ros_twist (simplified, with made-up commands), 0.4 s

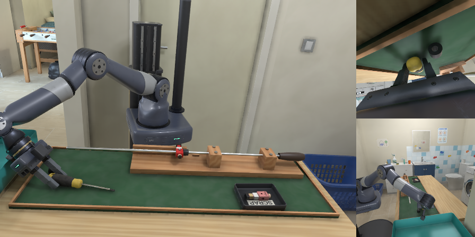R 486 -385 805, 28 65 -71, -92 40 0, 38. Base. Camera 1200 -274 1332, -86 30 -42, 29 95 8

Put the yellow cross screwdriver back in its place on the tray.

twist: {linear: {x: -0.001, y: 0.001, z: 0.000}, angular: {x: 0.01, y: 0.01, z: 0.00}}
gripper: {position: 0.030}
cmd_vel: {linear: {x: 0.000, y: 0.000}, angular: {z: 0.000}}
